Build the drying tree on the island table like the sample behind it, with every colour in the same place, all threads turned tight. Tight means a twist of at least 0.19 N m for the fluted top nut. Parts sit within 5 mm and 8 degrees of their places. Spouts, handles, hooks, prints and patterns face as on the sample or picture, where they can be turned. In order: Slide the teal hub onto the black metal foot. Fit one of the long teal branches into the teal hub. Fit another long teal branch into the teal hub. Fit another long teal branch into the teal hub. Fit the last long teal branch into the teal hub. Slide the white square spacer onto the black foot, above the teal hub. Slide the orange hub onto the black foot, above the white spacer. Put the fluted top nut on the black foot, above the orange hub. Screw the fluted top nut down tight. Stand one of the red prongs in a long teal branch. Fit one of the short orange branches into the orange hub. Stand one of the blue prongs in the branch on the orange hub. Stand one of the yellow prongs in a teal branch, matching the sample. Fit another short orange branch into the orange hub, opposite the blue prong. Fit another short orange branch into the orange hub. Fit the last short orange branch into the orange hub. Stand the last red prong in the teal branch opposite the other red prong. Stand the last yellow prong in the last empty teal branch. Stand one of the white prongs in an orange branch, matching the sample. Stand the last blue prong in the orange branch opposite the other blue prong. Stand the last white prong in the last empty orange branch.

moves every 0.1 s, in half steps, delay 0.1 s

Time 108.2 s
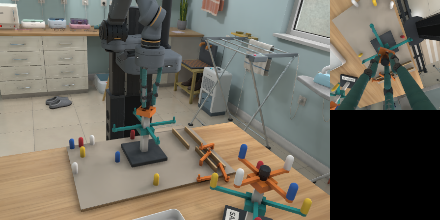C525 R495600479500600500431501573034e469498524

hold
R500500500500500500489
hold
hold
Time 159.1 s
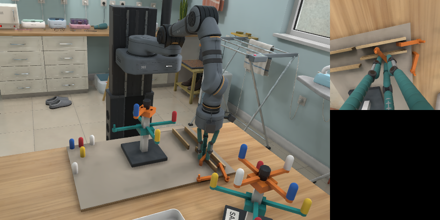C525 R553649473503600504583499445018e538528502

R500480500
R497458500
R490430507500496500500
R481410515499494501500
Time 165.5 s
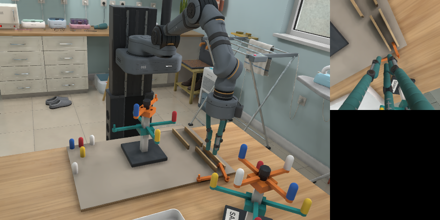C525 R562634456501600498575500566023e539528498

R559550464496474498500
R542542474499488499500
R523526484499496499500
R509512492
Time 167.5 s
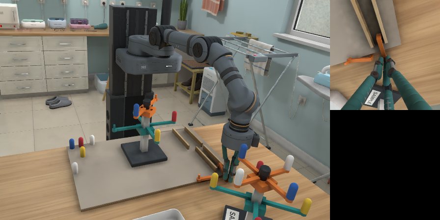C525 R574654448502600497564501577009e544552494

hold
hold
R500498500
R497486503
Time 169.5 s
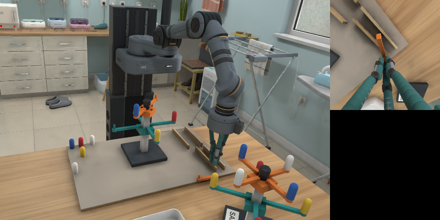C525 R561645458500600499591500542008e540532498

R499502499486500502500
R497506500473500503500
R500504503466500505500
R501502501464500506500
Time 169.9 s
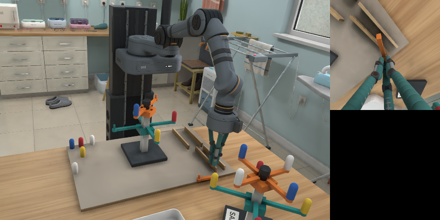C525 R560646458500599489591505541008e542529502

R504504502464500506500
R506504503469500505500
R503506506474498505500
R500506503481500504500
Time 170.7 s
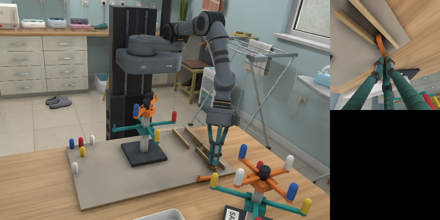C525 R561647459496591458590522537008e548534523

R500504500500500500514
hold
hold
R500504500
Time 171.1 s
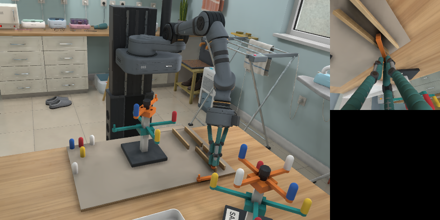C525 R561647459496591458590521537013e548534523

hold
hold
R500500500
R500488503500502500500
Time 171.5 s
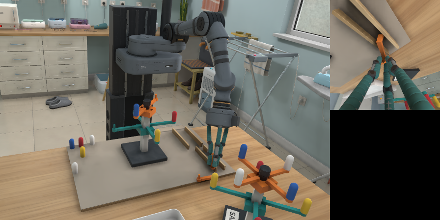C525 R561647458496591458590521537020e548534523

R501478507501504499500
R502476511509512495500
R500480514517522492503
R498486516521526491500
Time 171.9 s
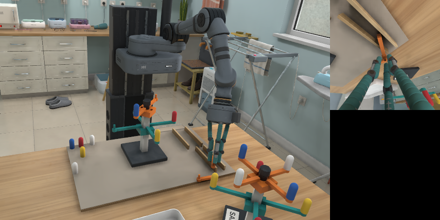C525 R561643460496592460592519534022e548530522

R498492516521526491500
R501492518520526492500
R501492521521528494500
R502494520521528494500
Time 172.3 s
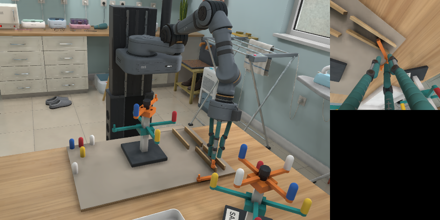C525 R561641464495597475598509516025e547524515

R501498518521528494500
R499502517520526495503
R500506514517524498503
R501504507510514499500
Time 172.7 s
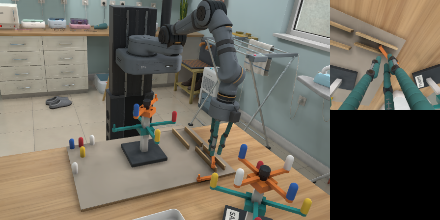C525 R561640468495600493600504494028e545525509

hold
hold
hold
hold
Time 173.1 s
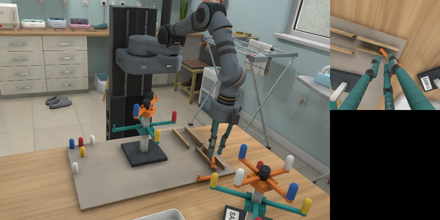C525 R562640469495600496599504490028e545525508

hold
R499518499499506496500
R499534499496510490500
R499540499
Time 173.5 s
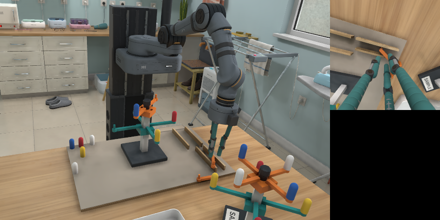C525 R561643469498600496599502488028e545526508

R499536499
R501522499
R500508500
hold
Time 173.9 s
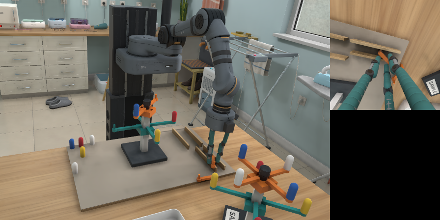C525 R561649469500600495599500486028e544530506

R501502499500500500482
hold
hold
hold
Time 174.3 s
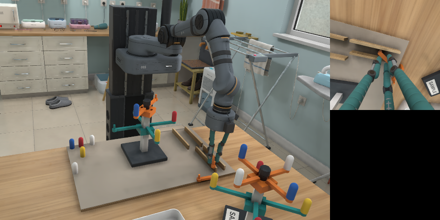C525 R561649468499600495599500486020e545530506

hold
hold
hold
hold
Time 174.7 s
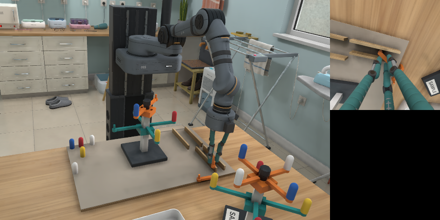C525 R561649468500600495599500486019e545530506

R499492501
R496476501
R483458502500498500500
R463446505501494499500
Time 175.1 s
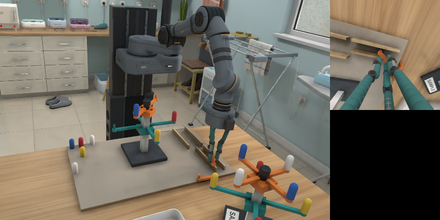C525 R560644469500600494599500487020e543526507

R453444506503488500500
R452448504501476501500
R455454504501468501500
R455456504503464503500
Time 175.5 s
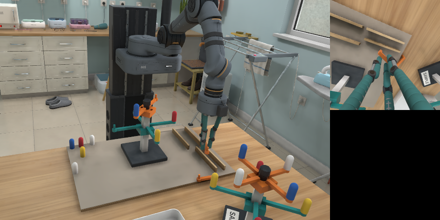C525 R550633470501600495600499503020e535515510

R456456506503462503500
R456456503504462502500
R455456504504464502500
R456458506501464501500
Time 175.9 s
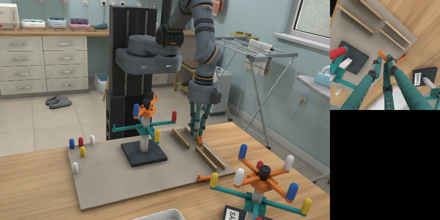C525 R540623471501600497595500531018e527506512

R457458504501462501500
R456458503504462502500
R455458504504462502500
R455458504501464501500
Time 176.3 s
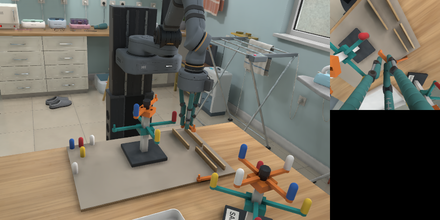C525 R531614471501600498584501554018e521501514

R455458504501464501500
R453458506503462500500
R453460503503462500500
R453460503503462500500
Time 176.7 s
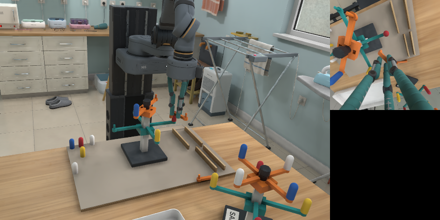C525 R520604472501600499563500578018e511494519

R450462506503464500500
R446462507501466501500
R450474506501470501500
R462496503503478500500
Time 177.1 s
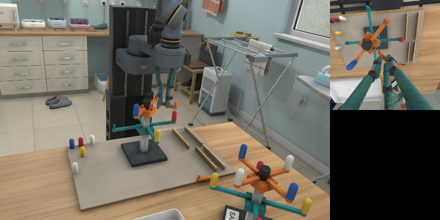C525 R508596474501600500541500591018e504491523

R479508501503488500500
R492506500
hold
R501500501499500501500
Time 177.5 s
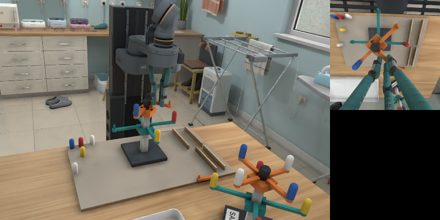C525 R505597474501600501535499594018e502491522

R500500500
hold
R500504500
R499510501
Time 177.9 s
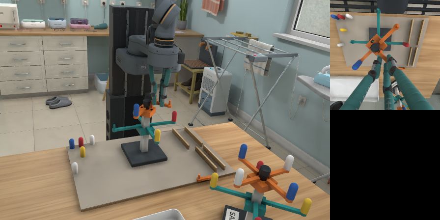C525 R505598474500600500535500594018e502491522

R499514501
R500514500497500500500
R500514500
R500516500497500497500
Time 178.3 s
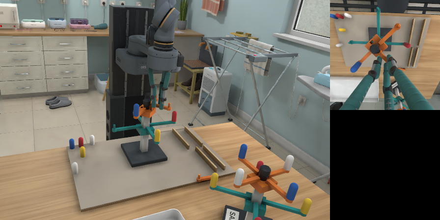C525 R505600474500600499535501594018e502491521

R501522499
R501524499
R501526499
R501526499
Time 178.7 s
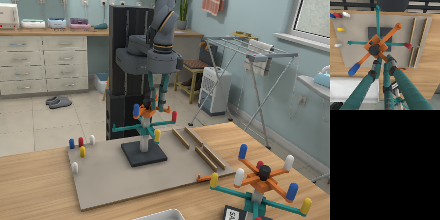C525 R505604474501600499535501593018e502492520

hold
R500504500
R500500500501500499500
hold
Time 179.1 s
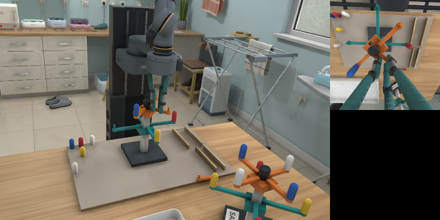C525 R505604474501600499535501594018e502492520

R500498500
hold
hold
R500498500500500500510
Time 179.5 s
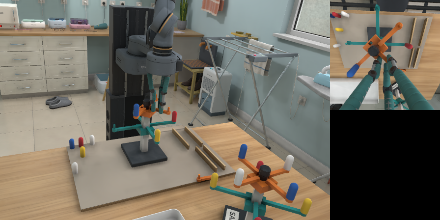C525 R505604474501600500536500593018e502492519

R500498500500500500508
hold
R500500500
R500490500
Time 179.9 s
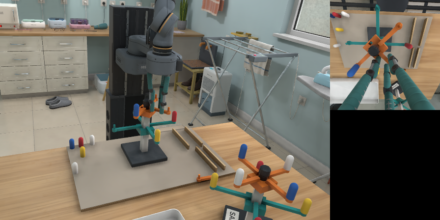C525 R505604474501600499535500593026e502492519

R500470500
R511452495500504500500
R532440484500510497500
R557454471502512496500
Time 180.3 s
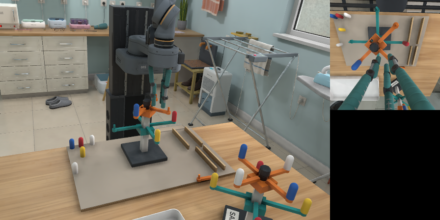C525 R508594473502600499539500592026e502490523

R582484456503514497500
R592512449501514499500
R595530449500514497500
R591540453502516496500
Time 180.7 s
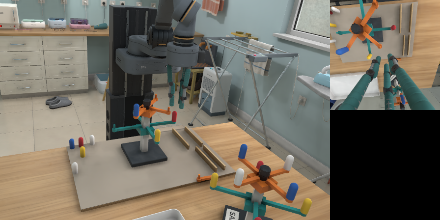C525 R524594464503600500547498588026e509494517

R586550454502516496500
R579562456499514496500
R572574460499514496500
R562580466499514496500
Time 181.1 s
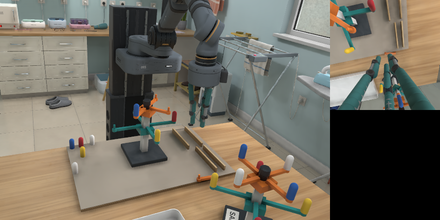C525 R544608453505600502558495581026e522509502

R547582475499514496500
R535584481499512496500
R527586485499512496500
R520588489499512496500
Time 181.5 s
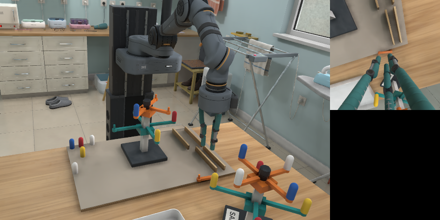C525 R553626449508600502565493576026e528523495

R514588492500512497500
R507578493500510497500
R502562496500508497500
R499540499
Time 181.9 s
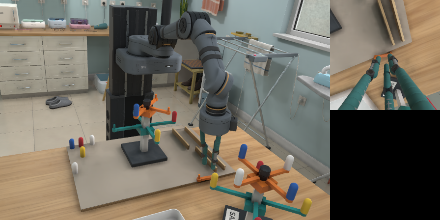C525 R555642448509600503570491570026e530535490

R499516499499502499500
R500504500
hold
hold
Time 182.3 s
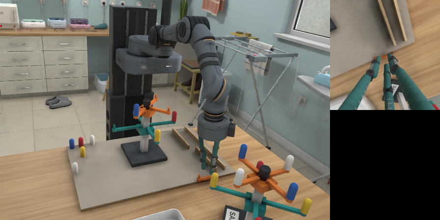C525 R555645448510599502571491570026e530536490

R503516500499502499500
R504534502
R504542502
R504536499
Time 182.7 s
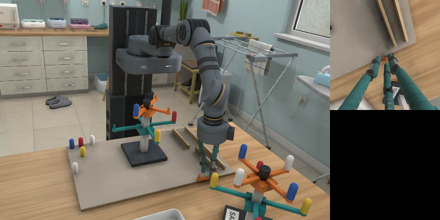C525 R556649448510599502572491569026e530538489

R503520500
R500506500
hold
R500500500500500500483
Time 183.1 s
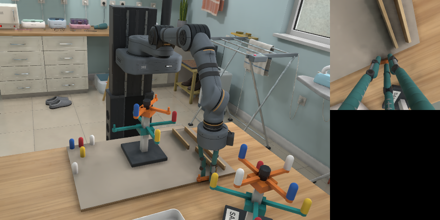C525 R556653448510599502572491569026e531542488

hold
hold
hold
hold
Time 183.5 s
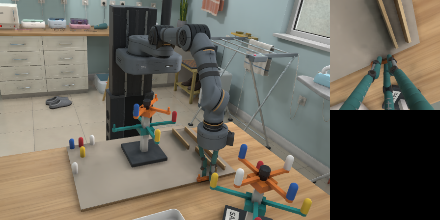C525 R556653448510599502572491569019e531542488

hold
hold
hold
R500498500
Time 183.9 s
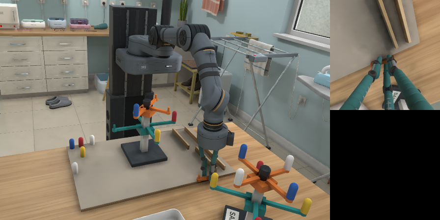C525 R556653448510599502572491569018e531542488

R499482499
R497460500
R497432500
R499410501
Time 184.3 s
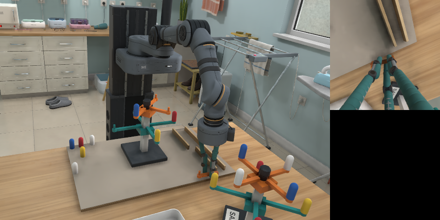C525 R556645448511599501572491569018e530535490

R500398503
R500396503
R500394500
R499394499
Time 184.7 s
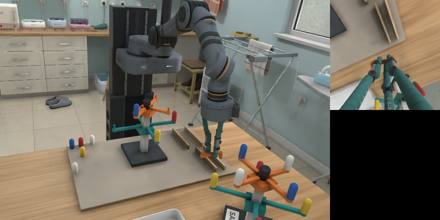C525 R556622448511599501572492569018e528521495

R500392500
R499394501
R499394501
R499394501
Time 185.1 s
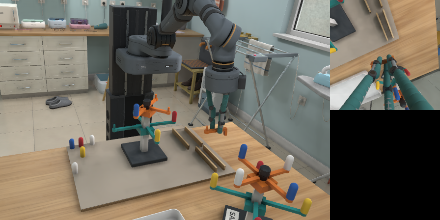C525 R555601448511599501572492569018e525514499

R494394503
R487396507
R476398512500504500500
R465404519501508501500
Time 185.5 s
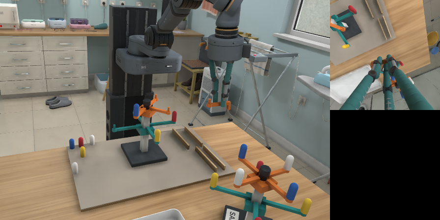C525 R552575450511599501572492568018e521507503

R445422529503516503500
R427448539504522504500
R411474545503524506500e460448560
R404492549503524506500e461452567
